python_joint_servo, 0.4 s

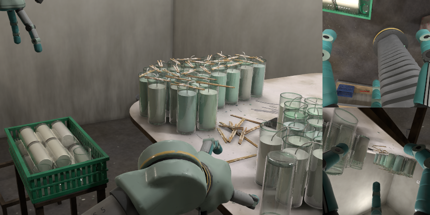R joints -28 29 59 107 -126 68 48, 311 -629 90, 85 -12 -51, 23 96 16, 108, tips 0 -62 146, 53 31 147, -53 31 147. L joints 103 7 -93 83 -112 110 -50, 499 -32 265, 0 0 -100, 0 -100 0, 142, tips 0 82 147, 71 -41 147, -71 -41 147. Torso joints 439. Camera -275 -727 453, 88 32 -35, 34 -94 1
right.servo_j([-0.495, 0.510, 1.038, 1.860, -2.197, 1.192, 0.836])
right.gripper.move(0.108)
right.move_thumb(0.000, -0.062, 0.146)
right.move_index(0.053, 0.031, 0.147)
right.move_middle(-0.053, 0.031, 0.147)
left.servo_j([1.797, 0.124, -1.624, 1.447, -1.962, 1.913, -0.869])
left.gripper.move(0.142)
left.move_thumb(0.000, 0.082, 0.147)
left.move_index(0.071, -0.041, 0.147)
left.move_middle(-0.071, -0.041, 0.147)
torso.move(0.439)

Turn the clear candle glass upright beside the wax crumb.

right.servo_j([-0.308, 0.194, 1.115, 1.807, -2.052, 0.754, 0.518])
right.move_thumb(0.000, -0.062, 0.147)
left.servo_j([1.797, 0.123, -1.625, 1.446, -1.963, 1.913, -0.869])
